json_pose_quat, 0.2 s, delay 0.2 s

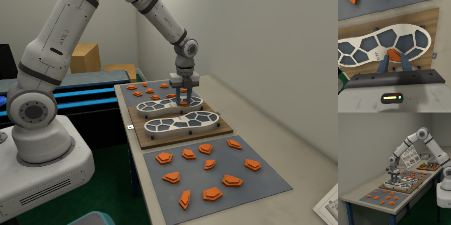R 577 -53 44, 0 0 -100, 91 -42 0, 33. Base. Camera 27 -656 456, 54 68 -50, 79 -61 2
{"arm": {"position": [0.577, -0.053, 0.044], "rotation": [0.001, 0.841, 0.541, 0.000], "gripper": 0.033}, "base": [0.000, 0.000, 0.000]}

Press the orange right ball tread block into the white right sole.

{"arm": {"position": [0.577, -0.053, 0.043], "gripper": 0.048}}
